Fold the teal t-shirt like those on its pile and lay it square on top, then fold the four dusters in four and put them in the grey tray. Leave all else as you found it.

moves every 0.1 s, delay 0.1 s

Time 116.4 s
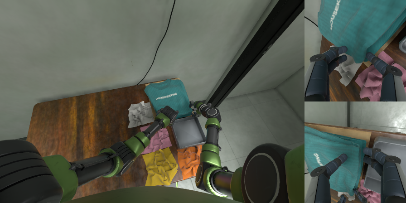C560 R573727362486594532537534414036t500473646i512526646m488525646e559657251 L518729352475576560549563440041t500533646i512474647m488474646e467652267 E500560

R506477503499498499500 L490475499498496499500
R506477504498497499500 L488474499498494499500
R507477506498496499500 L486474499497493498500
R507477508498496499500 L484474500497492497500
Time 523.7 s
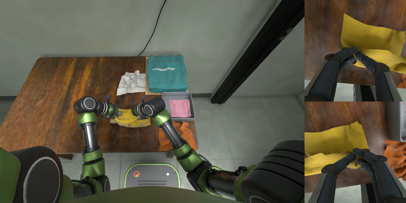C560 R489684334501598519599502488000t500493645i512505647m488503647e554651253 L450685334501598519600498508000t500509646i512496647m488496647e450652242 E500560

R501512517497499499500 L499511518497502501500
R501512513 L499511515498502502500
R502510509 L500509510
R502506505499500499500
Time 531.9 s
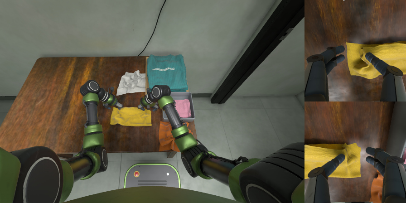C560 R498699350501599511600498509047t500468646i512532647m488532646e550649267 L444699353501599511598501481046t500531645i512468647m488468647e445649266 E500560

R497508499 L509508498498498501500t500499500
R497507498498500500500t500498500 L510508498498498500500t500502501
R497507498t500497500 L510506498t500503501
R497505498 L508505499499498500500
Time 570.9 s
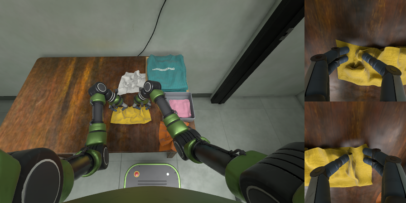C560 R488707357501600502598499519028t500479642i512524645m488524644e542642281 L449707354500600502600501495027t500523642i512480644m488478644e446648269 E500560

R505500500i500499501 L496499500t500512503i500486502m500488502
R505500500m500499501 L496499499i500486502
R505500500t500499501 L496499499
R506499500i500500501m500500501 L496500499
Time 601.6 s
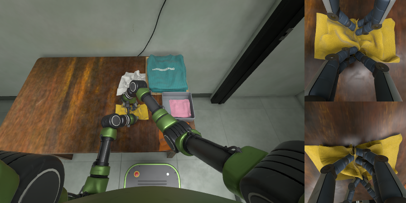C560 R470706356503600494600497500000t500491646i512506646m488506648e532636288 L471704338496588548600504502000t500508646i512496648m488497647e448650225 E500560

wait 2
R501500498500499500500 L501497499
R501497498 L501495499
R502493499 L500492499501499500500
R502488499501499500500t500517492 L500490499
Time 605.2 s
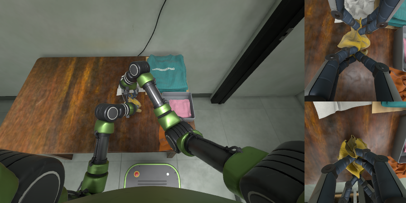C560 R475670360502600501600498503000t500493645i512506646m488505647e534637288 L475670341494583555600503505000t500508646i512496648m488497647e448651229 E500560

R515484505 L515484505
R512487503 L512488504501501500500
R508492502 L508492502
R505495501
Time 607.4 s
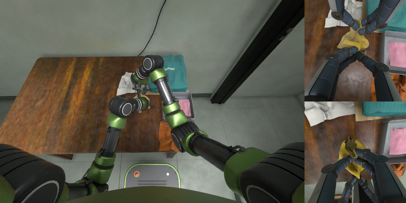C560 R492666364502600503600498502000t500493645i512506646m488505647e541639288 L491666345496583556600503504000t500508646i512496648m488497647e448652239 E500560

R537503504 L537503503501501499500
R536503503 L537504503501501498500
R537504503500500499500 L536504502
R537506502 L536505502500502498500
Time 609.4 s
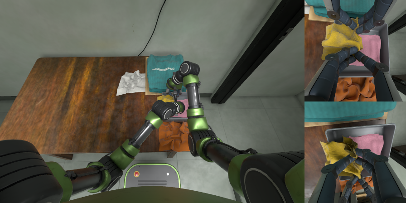C560 R540683367512599500599488502000t500493645i512506646m488505647e557644283 L540683348510583555599491496000t500508646i512496648m488497647e460651255 E500560

R518515499499500497500 L518516499499502497500
R517515500499500497500 L517516499499502497500
R517515500499500497500 L517515499499502497500
R516515500499500497500 L516514499499501497500
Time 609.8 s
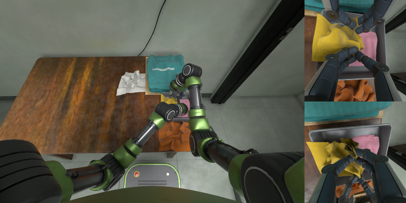C560 R545688367515599499599485502000t500493645i512506646m488505647e558644282 L545688348513583554599488494000t500508646i512496648m488497647e461650256 E500560

R515515500 L515514499498501497500
R514515500499500498500 L514515499498501498500
R513514500499500498500 L513515499498502498500
R512514500 L512514498498502498500
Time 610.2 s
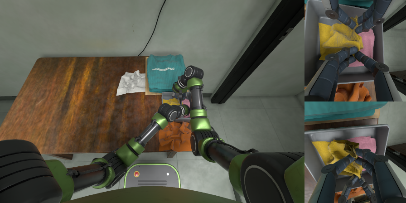C560 R550693367517599498599483502000t500493645i512506646m488505647e559644283 L550692348516584552599486493000t500508646i512496648m488497647e463650258 E500560

R511514500500500498500 L510514498497501498500
R509514501 L509514498497501498500
R508513501500500498500 L508513498497500499500
R507511501 L507511498497500499500
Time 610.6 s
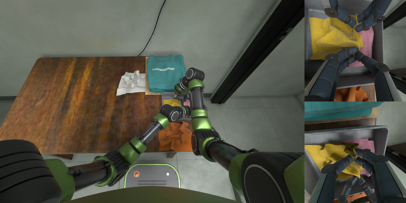C560 R554697368519598497598481502000t500493645i512506646m488505647e560644283 L554697348518585549598484492000t500508646i512496648m488497647e465649260 E500560

R505509501 L505509498497500499500
R504507501 L504508498
R503506501 L503506498498501499500
hold
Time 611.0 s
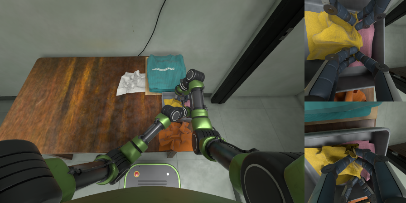C560 R556701368520598497598480502000t500493645i512506646m488505647e561643284 L556701347519586547598482493000t500508646i512496648m488497647e467649261 E500560

hold
hold
R499500499
hold
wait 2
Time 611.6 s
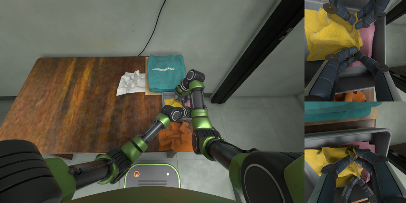C560 R556702368520598497598480502000t500493645i512506646m488505647e561643284 L556701347519587546598482492000t500508646i512496648m488497647e467648262 E500560

hold
R498499499
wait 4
R500500500 L500500498498500500500
L500500497497500500500
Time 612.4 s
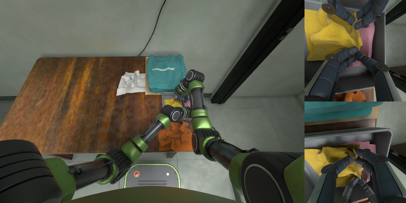C560 R556701368520598497598480502000t500493645i512506646m488505647e561643284 L556701347519587546598482492000t500508646i512496648m488497647e467648262 E500560

R500500501 L500500496495500500500
R500499502 L500500496494500500500
R500499502 L500500495493500500500
R500499503 L500500494492500500500
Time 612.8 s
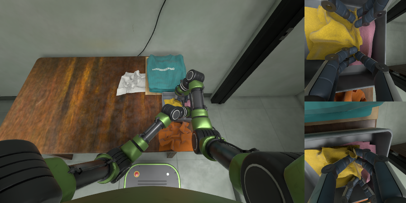C560 R556702368520598497598480502000t500493645i512506646m488505647e561643284 L556701347519589542598482493000t500508646i512496648m488497647e468648262 E500560

R500500502 L500500494492500500500
R500500503 L500500494493500500500
hold
L500500495
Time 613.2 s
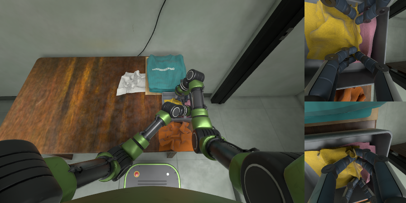C560 R556702369520598497598480502000t500493645i512506646m488505647e561643284 L556701346519592535598481495000t500508646i512495648m488497647e469648264 E500560

hold
hold
R499498501 L500500497501500500500m500511494
R499497501t500509495i500494497m500492495 L500500499t500489494i500509494m500505496
Rt500498498i500504499m500503498 Lt500501498i500497497m500495499
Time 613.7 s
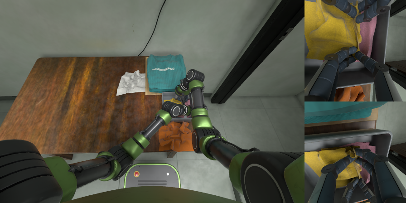C560 R556702369520598496598480502000t500493645i512506646m488505647e561643285 L557701346519592534598481495000t500508646i512495648m488497647e469647265 E500560

R499497501t500490500i500510500m500511499 L499499498501501500500t500509499i500489498m500488500
Rt500488501i500511501m500512500 L499498498t500512500i500489499m500487500
R500497499i500509501m500511500 L499497499t500511501i500489501m500489501
R500497499t500496501m500505501 L500497500t500505500i500495500m500495500
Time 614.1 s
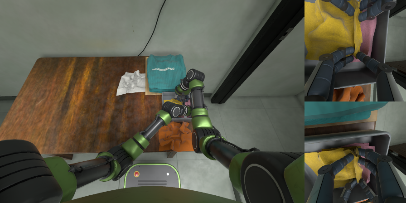C560 R556701369520598497598481502014t500484645i512515646m488515646e561643285 L557701345519592535598481495013t500516645i512486646m488486646e469648264 E500560

R501496499t500499500i500501500m500501500 L500496500t500501500i500499500
R502496499 L502495500t500499500
R503495499 L503495499
R505494499 L505494499t500496499i500503499m500503499
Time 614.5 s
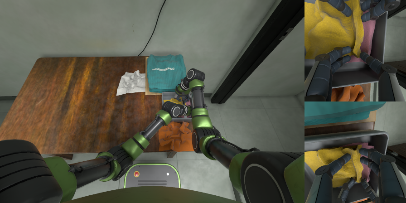C560 R557701369520598497598480502019t500482646i512517646m488518647e561643285 L557701346519592535598481495019t500519645i512483646m488483646e469648264 E500560

R506493499 L506493499t500499500i500500501m500500501
R507492499 L507492499
R507491499 L507491499t500502501i500499501m500499501
R506488499 L507489499
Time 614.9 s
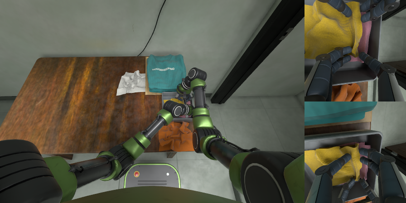C560 R558699369520598497598481502019t500482645i512517646m488518647e561643285 L559699346519592535598481495017t500517645i512483647m488483647e470647265 E500560

R506485499 L505485499t500501500
R505481499 L498481499
R505477499 L490476499
R502472499 L480472499
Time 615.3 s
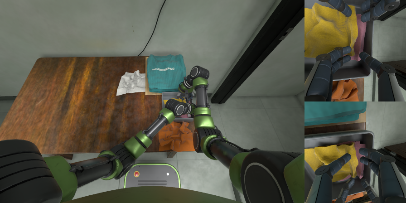C560 R561695369519598497598481502019t500482645i512517646m488518647e562643285 L561695346519592535598481494018t500518645i512483647m488483647e471647265 E500560

R499469499 L473469499
R495468499 L468468499
R494469499 L467470499
R494477499 L475478499
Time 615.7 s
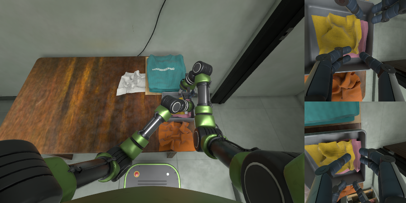C560 R561685369520598497598481502019t500482645i512517646m488518647e562642286 L552685346520591535598481494018t500518645i512483647m488483647e466649262 E500560

hold
hold
hold
hold
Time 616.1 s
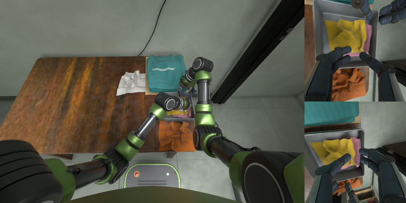C560 R560681369520598497598480502019t500482645i512517646m488518647e562642287 L548680346520592535598481494018t500518645i512483647m488483647e465649262 E500560

R499499497501500499500t500496500i500505500m500504500 L497499495500499501500t500504500i500496499m500496499
R498499494t500489500i500511500m500510500 L494499491499499501500t500509500i500491499m500491499
R497499491t500490500m500510500 L490499485498499502500i500491500
R497498488502500500500 L487498481498499503500m500494500
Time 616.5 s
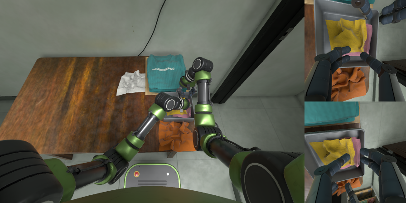C560 R560681369520598498598480502026t500478646i512521646m488521647e562642286 L547681345519592535598482495025t500522645i512480646m488480646e464649261 E500560

R496498485502501500500 L484498476497499503500
R495499483502501499500 L483498472497498504500i500499500
R495499481502501499500 L482498469496498504500
R494499481502501499500 L481499468496498504500
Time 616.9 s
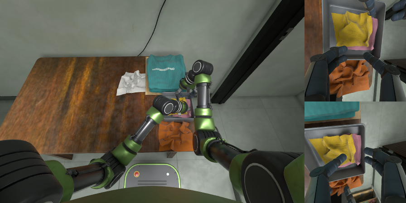C560 R559680365520598499598480501040t500471645i512528646m488528647e561644282 L543680338516593533599485497036t500527645i512474647m488474646e461650257 E500560

R495498480503501499500 L481499468496498504500
R494499480 L482499468497499504500
R495499481503501499500 L483499467497499505500
R495499481 L485499467497498504500
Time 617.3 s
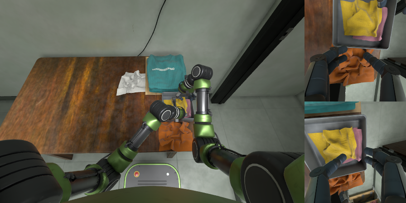C560 R557680358521598502598479500040t500471645i512528646m488528647e560647274 L536680327510595529599489499036t500527645i512474647m488474646e455652250 E500560

R495499481502502499500 L485501466497498504500
R495498480502502499500 L486502465497498504500
R494499480502502499500 L485503465497498504500
R494498480503501499500 L486505464497498504500
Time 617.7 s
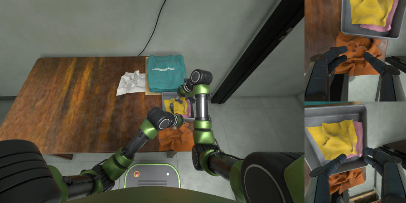C560 R556680354522597504597478497040t500471645i512528646m488528647e560649269 L532680318506596526600493501036t500527645i512474647m488474646e451652246 E500560

R494499480 L486506464497498504500
R495499481502501499500 L487507464497498504500
R495499481502501499500 L488509465497499504500
R495499481502501499500 L489510467497499503500
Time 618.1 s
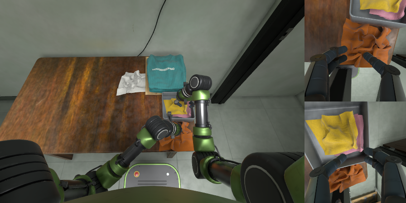C560 R554680348523597506597477496040t500471645i512528646m488528647e560650262 L528682307501597523600498504036t500527645i512474647m488474646e445652240 E500560

R495499481503501499500 L491512468497499503500
R495499481 L492513470497499503500
R495499482502501499500 L493516474
R496499484502501499500 L494518478498499502500
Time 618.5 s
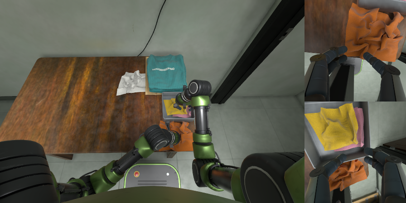C560 R553680342524597509597476494040t500471645i512528646m488528647e560651255 L525686297498598520600501505036t500527645i512474647m488474646e440651237 E500560

R496499487 L496518483
R497499490501501500500 L497515487499500501500
R498499493
L499505496
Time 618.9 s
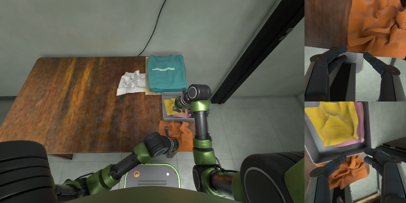C560 R552679338525596510597475493040t500471645i512528646m488528647e560652250 L523691291496598519600503506036t500527645i512474647m488474646e435651235 E500560

hold
hold
hold
hold
L500502497500499500500
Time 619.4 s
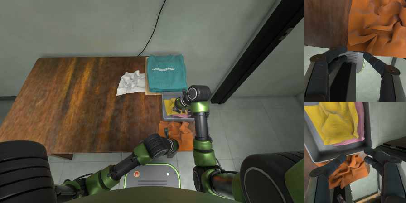C560 R551679337525596510597476492040t500471645i512528646m488528647e560652250 L523692290495598518600504505036t500527645i512474647m488474646e435650235 E500560

L500505496
L500509494499498500500
L501511493
L501514493499498500500
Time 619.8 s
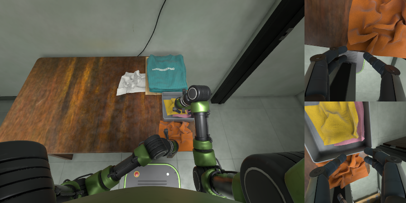C560 R551679337525596510597476492040t500471645i512528646m488528647e560652250 L523695289495598518600504507036t500527645i512474647m488474646e434650235 E500560

L501515493500498500500
L500517495499497500500
L500517497
L500517499498497500500
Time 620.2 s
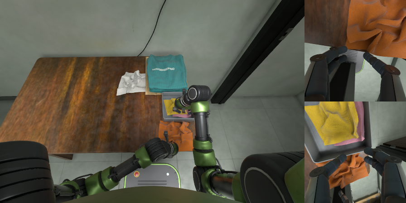C560 R551679337525596510597476492040t500471645i512528646m488528647e560652250 L523699287494598517600504509036t500527645i512474647m488474646e434650235 E500560

L500515501498498499500
L500512502497498499500
L500509504497499499500
L500505507497500500500
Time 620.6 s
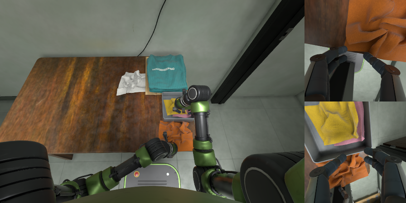C560 R551679337525596510597476492040t500471645i512528646m488528647e560652250 L523704288495599514599504511036t500527645i512474647m488474646e434650235 E500560

L500503510496500500500
L500502511496500500500
L500503510496500499500
L500503507
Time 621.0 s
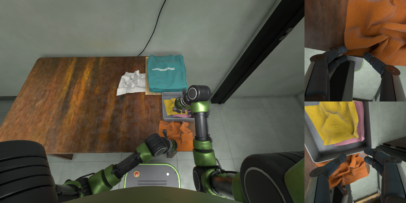C560 R551679337525596510597476492040t500471645i512528646m488528647e560652250 L523705291495599509599504511036t500527645i512474647m488474646e437651236 E500560

L500504505498500500500
L499504503
L499503502499500500500
L499502500
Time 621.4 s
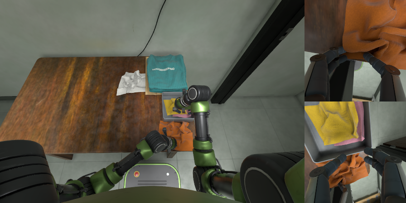C560 R551679337525596510597476492040t500471645i512528646m488528647e560652250 L523707293495600507599504511036t500527645i512474647m488474646e439651236 E500560

hold
hold
hold
L501501499t500496500i500505500m500504500
L503501500
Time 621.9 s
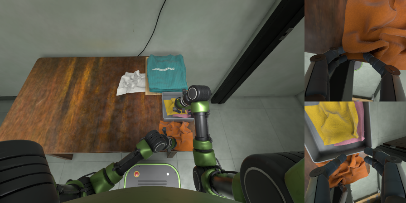C560 R551679337525596510597476492040t500471645i512528646m488528647e560652250 L524707293496600507599503511035t500526645i512475647m488475646e439651236 E500560

L504501500t500496500i500505500m500504500
L504501500t500496501i500505500m500504501
L504501499t500496501i500505500m500504501
L504501500t500496500i500505500m500505500
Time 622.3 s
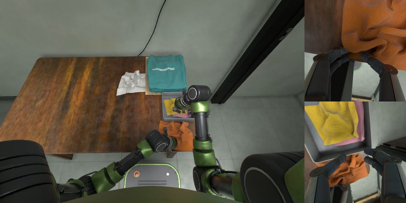C560 R551679337525596510597476492040t500471645i512528646m488528647e560652250 L525707293496600507599503511025t500521645i512480647m488479647e439651237 E500560

L504501500t500495500i500505500m500506500
L504501500t500495500i500505500m500506500
L505501499i500505500m500505500
L505501499t500496501i500505500m500506500
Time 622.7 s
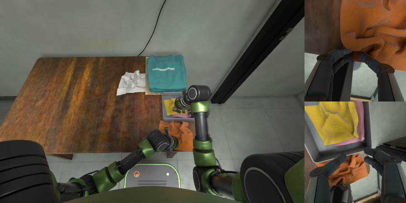C560 R551679337525596510597476492040t500471645i512528646m488528647e560652250 L526707293496600507599503511013t500515645i512486647m488485647e441651238 E500560

L505501499t500496501i500505500m500506500
L504501499t500496501i500506500m500505500
L503501499t500495500i500506500m500506500
Lt500495500i500506500m500506500
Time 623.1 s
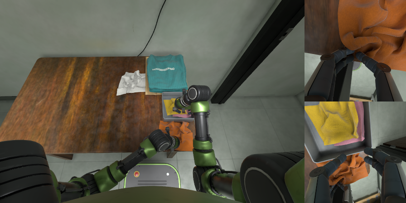C560 R551679337525596510597476492040t500471645i512528646m488528647e560652250 L528707294496600507599503511000t500509646i512492647m488491647e442652239 E500560

Lt500495500i500506500m500506500
Lt500494500i500507500m500506500
Lt500498499i500503499m500503499
Lt500492497i500508497m500507497
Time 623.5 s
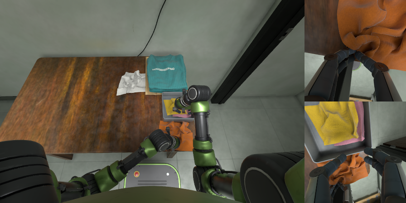C560 R551679337525596510597476492040t500471645i512528646m488528647e560652250 L528706294496600507599503511000t500508647i512494649m488493648e442652239 E500560

Lt500488494i500511494m500511495
Lt500485493i500513494m500513495
Lm500512495
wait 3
L498499498
L497496498
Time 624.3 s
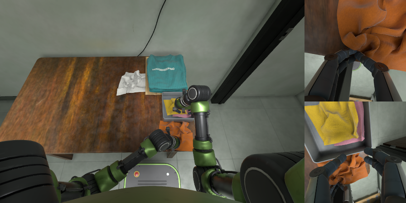C560 R551679337525596510597476492040t500471645i512528646m488528647e560652250 L528706294496600507599504511000t500507646i512496647m488495647e442652239 E500560

L495493497
L493490497
L491490497
L488490497500501499500
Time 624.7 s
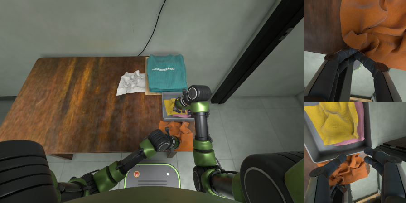C560 R551679337525596510597476492040t500471645i512528646m488528647e560652250 L527705293496600507599504511000t500507646i512496647m488496647e441651238 E500560

L486492497500502499500
L485493497501503499500
L483495497501503498500
L482496497501504498500
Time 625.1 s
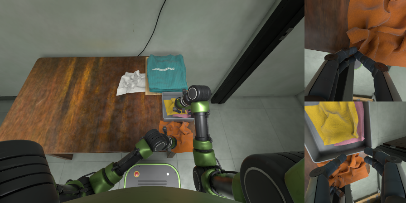C560 R551679337525596510597476492040t500471645i512528646m488528647e560652250 L523702292497600507600503510000t500507646i512496647m488496647e438651235 E500560

L483497497501504498500
L485498498501503498500
hold
hold
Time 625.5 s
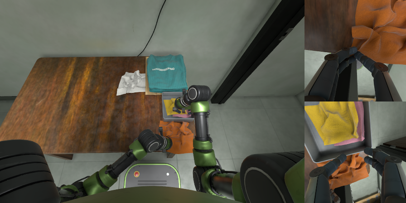C560 R551679337525596510597476492040t500471645i512528646m488528647e560652250 L517701292499600508600500505000t500507646i512496647m488496647e434650231 E500560

hold
hold
hold
hold
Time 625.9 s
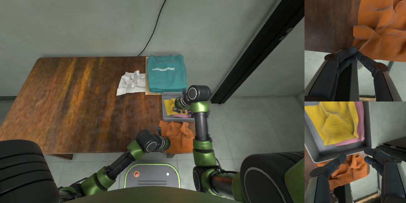C560 R551679337525596510597476492040t500471645i512528646m488528647e560652250 L517701292500600508600500505000t500507646i512496647m488496647e433650230 E500560

hold
hold
hold
hold
